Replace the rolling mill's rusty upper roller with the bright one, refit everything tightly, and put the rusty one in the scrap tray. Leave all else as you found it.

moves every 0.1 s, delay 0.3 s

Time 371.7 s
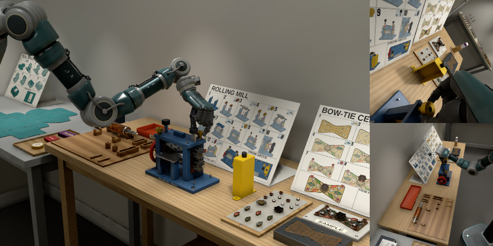C517 R515621618487597479583499444010t514530624i516565625m506545562r490543556l478541551e435596595

R499500499500518500500
R499500499500518500500
R499500499500518500500e506488523
R499501499500518500500e505487526
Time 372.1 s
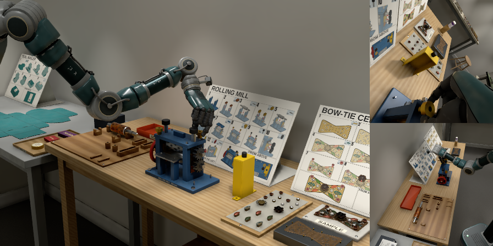C517 R515621618482597483564499423010t515530624i516565625m506545562r490543556l478541551e438593603

R499501499500518499500e506485525
R499500499500518499500e507483522
R499501499500518500500e509481521
R499501499500517500500
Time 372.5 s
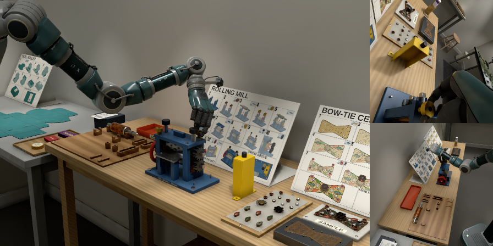C517 R515621618478597488541499409010t515530624i516565625m506545562r490543556l478541551e440588612

R499501499500511500500e507487510
hold
hold
hold
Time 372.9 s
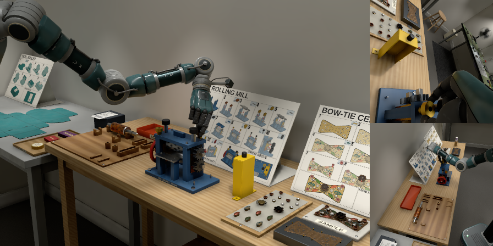C517 R515621618476597494516498401010t515531624i516565625m506545562r490543556l478541551e443582620

R498498499
R498495499e501496504
hold
hold
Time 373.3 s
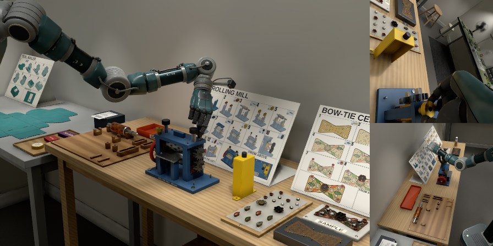C517 R515621618476597495512498401010t515531624i516565625m506545562r490543556l478541551e443580621

hold
hold
hold
R499499499
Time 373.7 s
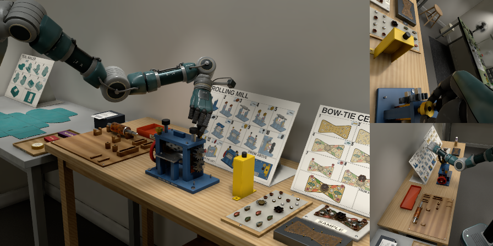C517 R515620618476597495513498401010t516531624i516565625m506545562r490543556l478541551e442580623

R499501499e502495503
R499501499
hold
hold
Rt502510497i501490497
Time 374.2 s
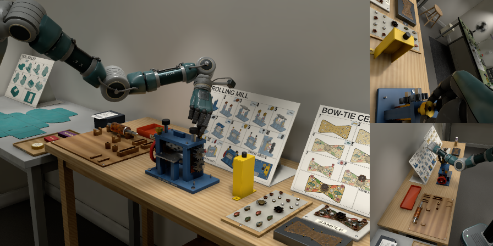C517 R515621618476597495513498401009t516531624i516565625m506545562r490543556l478541551e442580623

Rt501500500i501500500
Rt500499500i500501500
Rt500498500i500501500
Rt500498500i500501500
Rt500497500i500502500
Rt500492500i500507500m500499504r500498504l500499502
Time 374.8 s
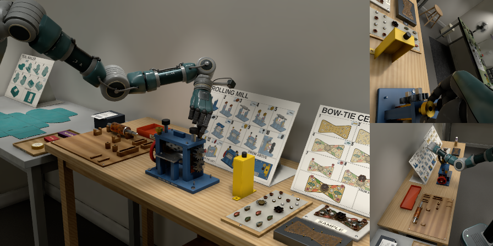C517 R515621619476597495513498401012t516529624i516567625m506545562r490543556l478541551e442580623

Ri500505500m500498507r500499503l501498505
Rm500498507r500498507l500499504
Rm500500506r500500504
R498499499500496500500m500500505r500500503l500500502
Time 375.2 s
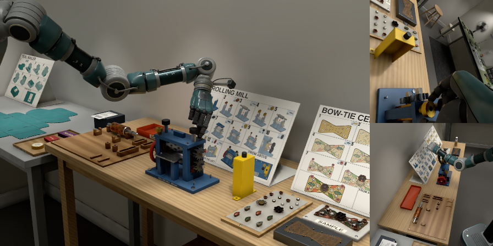C517 R515621618476597495513498401020t516523624i516572626m506544565r490542558l478541552e442580623

R498499499500489500500i499500500r500500502e492505504
R498499500500484500500r500500502l501500502e487508508
R498499501500482500500r500500502e486508508
R499499500500482500500l501500502
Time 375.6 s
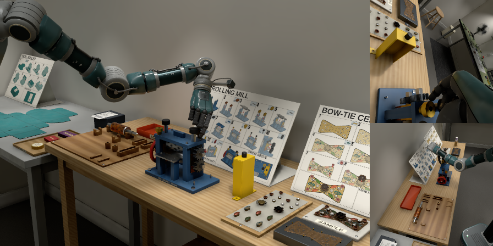C517 R515621618476597494517498401023t516520624i516573626m506543573r490541563l478540556e442580623

R499499499500482500500r500499501
R498499499500482500500e489511497
R498499499499482500500r500499501l500499501
R498499500500482500500
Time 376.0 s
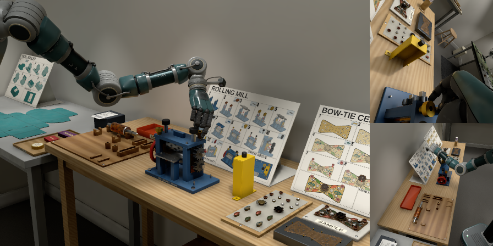C517 R515621619478597488542498409023t516520624i515574626m506543574r490541565l479540559e435585626

R498499500500482500500
R498499499500487500500
R499499499500494500500
hold
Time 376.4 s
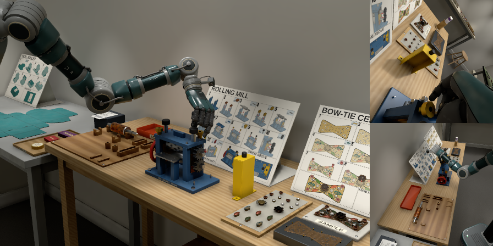C517 R515621619481597482565499424023t516520624i515574626m506543574r490540566l478539560e429590624

hold
R498499499500500500500
hold
hold
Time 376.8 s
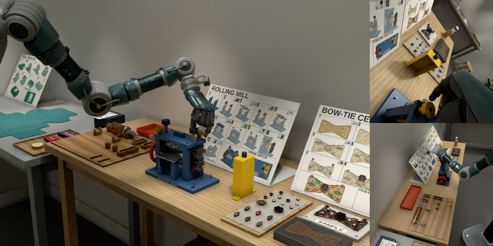C517 R515621619483597481571499430023t516520624i515574626m506543574r490540566l478539560e427593622

R499500489
R500500481
R505499484
R508499494t499500500
R508499502t500503500
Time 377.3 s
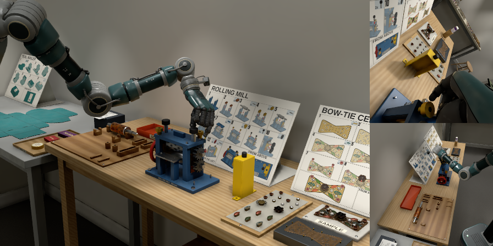C517 R515621617483597480571499430023t516520624i515574626m506543574r490540566l478539560e427593621

R506499505t502506500
R507498505t505509500
R508498503t507510500
R509498500t508513499
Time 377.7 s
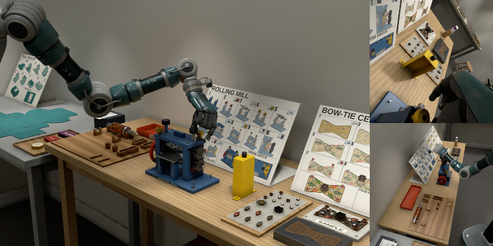C517 R518621614482596481571499430029t510514624i515574626m506543574r490540566l478539560e429593620

R509498497t508515499
R512499499t507518498
R513499504t503519498
R502498512t499515497
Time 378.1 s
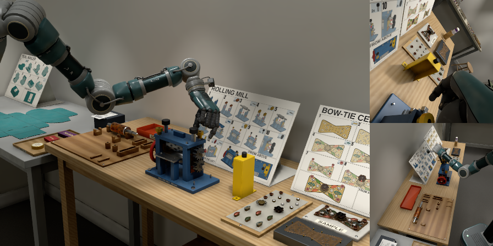C517 R520621616482596480572499430032t513511625i515574626m506543574r490540566l478539560e431591620

R488498519t497499500
R482498519t496492501
R483499515t497491502
R484500512
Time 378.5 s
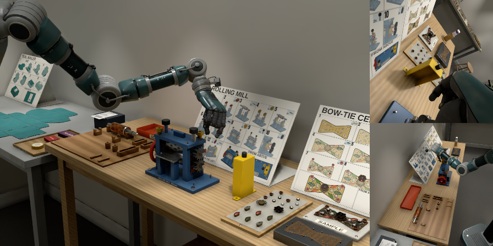C517 R525621618482597481571499430014t519529623i515574626m506543574r490540566l478539560e435588621

R483500509
R484499499
R486499490
R491499488
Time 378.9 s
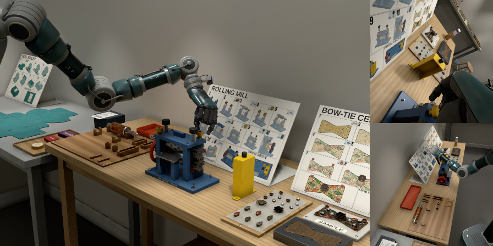C517 R518621626483597480571498430022t516521625i515574626m506543574r490540566l478539560e429589625

R494500488
R493500488i498500500
R491499487
R489500488i496501500
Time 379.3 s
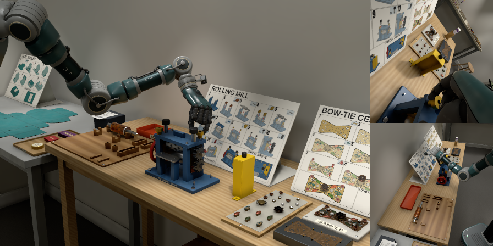C517 R514621626484597481572498431023t516521625i518573626m506543574r490540566l478539560e425593625

R487500488
R489501488i495492499
R497500489i497490499
R510501485i499495499
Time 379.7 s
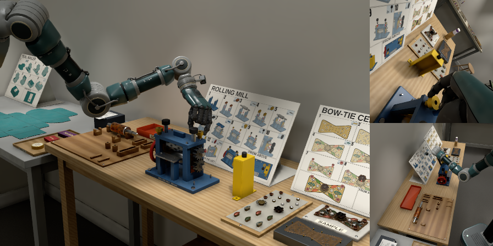C517 R513621623484597481572498431027t515520625i519581626m506543574r490540566l478539560e424594623

R519501481i500498499
R519500485i501500500
R513499493
R507498501i501501500
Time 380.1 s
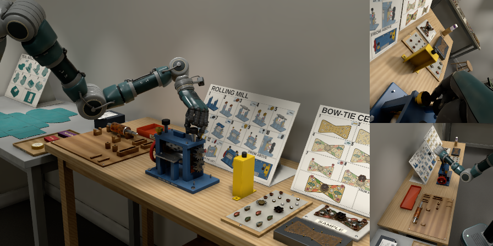C517 R511621617483597481571499430022t516520625i514572625m506543574r490540566l478539560e424595621

R505499505
R506499506t505508499
R508498504t507509499
R509498500t508512499
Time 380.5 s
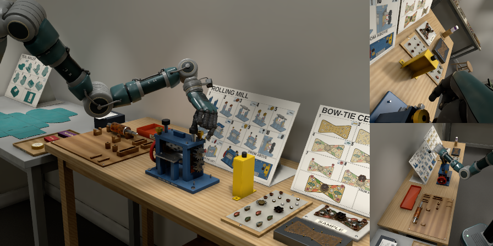C517 R518621614482596481571499430029t511514625i515573625m506543574r490540566l478539560e429593620

R509498497t509515498
R512498499t507518498
R512498505t503519498
R501498512t499514498
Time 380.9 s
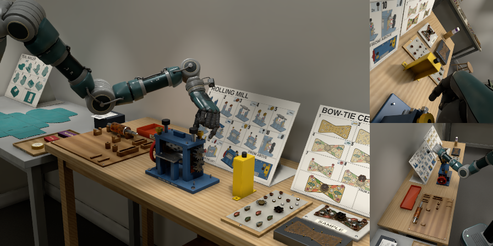C517 R520621616482596480572499430033t513510625i515573625m506543574r490540566l478539560e431591620

R488498519t496498501
R482498519t496492501
R483499515
R484500512t498495501
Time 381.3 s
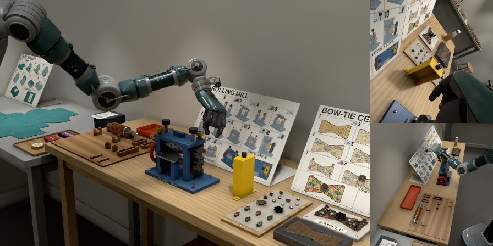C517 R524621618482597481571499430014t520529623i515573625m506543574r490540566l478539560e435588621

R484499509
R484499499
R485499490
R491499488
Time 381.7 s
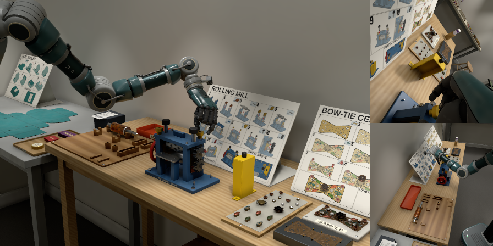C517 R518621626483597480571498430022t516521624i515573625m506543574r490540566l478539560e429589625

R494500488i498499501
R494500488
R491500488
R488500488i496501500
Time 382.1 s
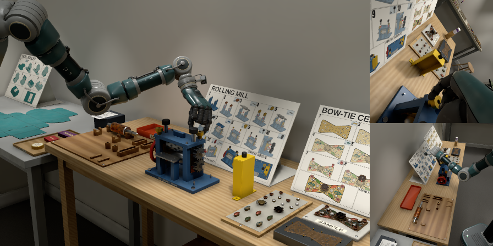C517 R514621626484597481572498431023t515520625i518573625m506543574r490540566l478539560e425593625

R487501490i495496499
R491500492i496490499
R498501491i498490499
R510501485i499493499
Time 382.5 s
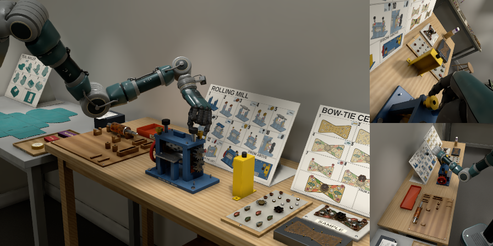C517 R513621622484597481572498431027t515520625i517581627m506543574r490540566l478539560e424594623

R519501479i500497499
R519499484i500501500
R513499493i501503500
R507498502
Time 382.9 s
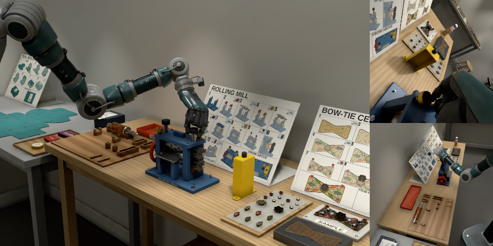C517 R512621617483597481571499430022t515520625i514571626m506543574r490540566l478539560e424595621

R505498506t503506499
R506498506t506508499
R508499503t508510499
R509498499t509512499
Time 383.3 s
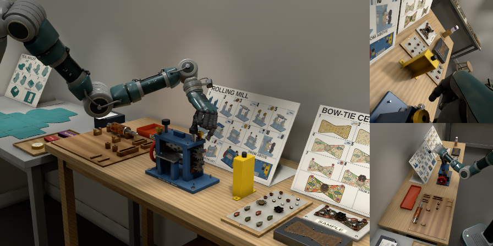C517 R518621614482596481571499430029t511514625i515573625m506543574r490540566l478539560e429593619

R509498497t509515499
R512498500t506518498
R512499505t501519498
R501498512t498513498
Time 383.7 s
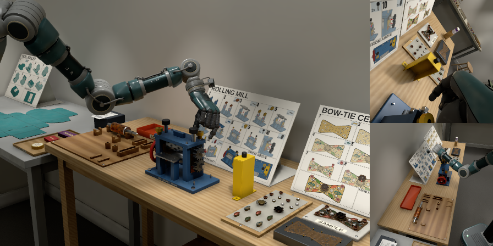C517 R520621616482596480572499430033t514510625i515573625m506543574r490540566l478539560e431591620

R487498517t497498500
R480498512t496492501
R480499501t497492501
R484500492t498495501
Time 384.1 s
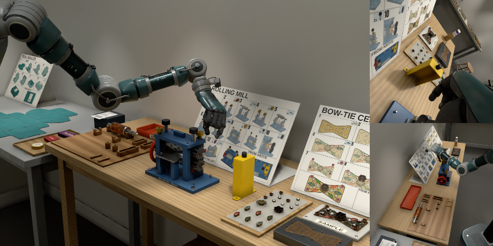C517 R525621618482597481571499430014t519529623i515573625m506543574r490540566l478539560e435588621

R488500488
R492499492
hold
hold
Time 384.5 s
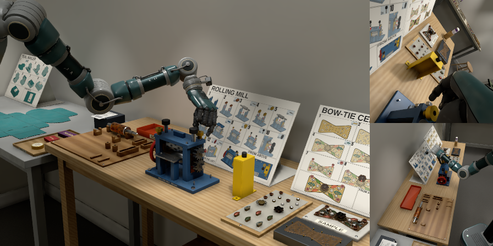C517 R517621620483597480571498430022t516521624i515573625m506543574r490540566l478539560e428592622

hold
hold
R499499498
hold
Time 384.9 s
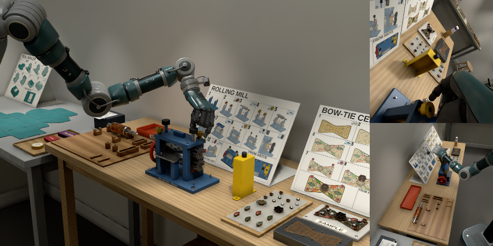C517 R515621619483597481571499430023t515520624i515573625m506543574r490540566l478539560e427593622

hold
R499499490
R500500482
R504500485
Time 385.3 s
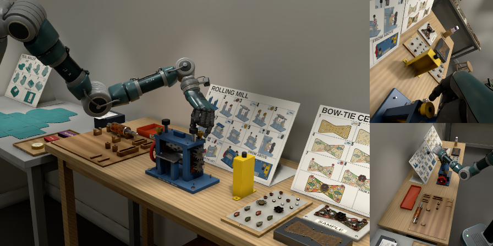C517 R515621618483597481571499430023t515520624i515573625m506543574r490540566l478539560e427593622

R508499494
R508498501
R506499505t502506500
R506498505t505508500
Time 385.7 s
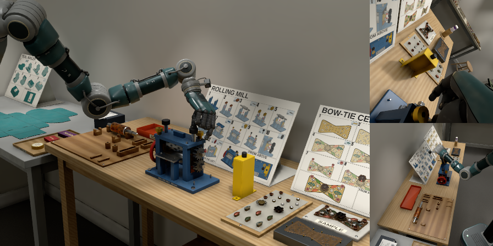C517 R516621614482597481571499430027t514516625i515573625m506543574r490540566l478539560e427594619

R508498503t507510499
R509498500t508512499
R510498497t509515499
R512498500t508518498
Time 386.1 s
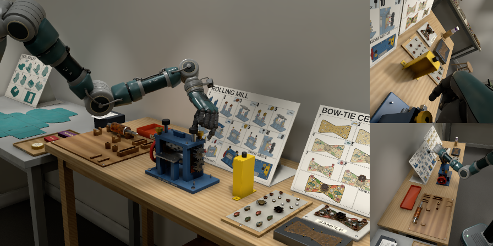C517 R519621615482596480572499430031t510512625i515573625m506543574r490540566l478539560e430592620

R513499505t504521498
R502498512t500516497
R488498518t497500500
R482498519t496492501
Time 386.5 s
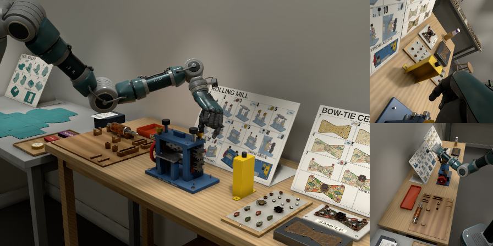C517 R523621617482596480571499430022t520521624i515573625m506543574r490540566l478539560e433589620

R483499515t496491502
R484500512
R483500509
R484499500
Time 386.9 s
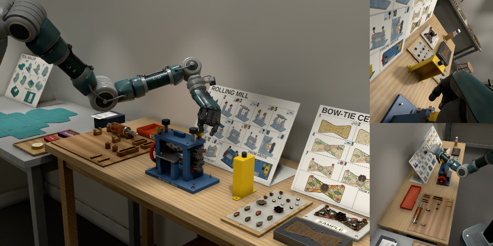C517 R520621623483597480571498430019t517524624i515573625m506543574r490540566l478539560e432589623

R486499490
R491499488
R494500488
R494500488i496500500
